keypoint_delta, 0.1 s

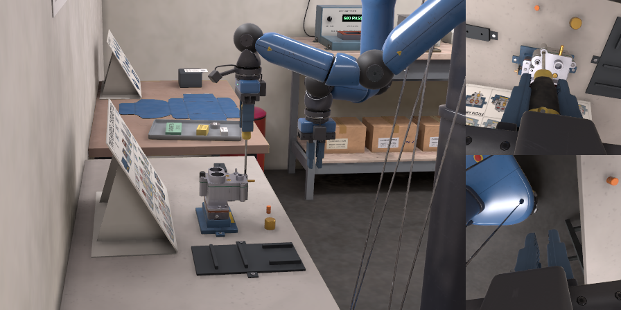R 237 614 1916, 0 100 1, -99 0 -13, 14. L 45 487 1831, 0 100 0, 14 0 -99, 31. Base. Camera 746, 1 30 96, 100 -2 0

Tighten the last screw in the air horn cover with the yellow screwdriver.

R500500500 L500500500496501530504501470 B500500500
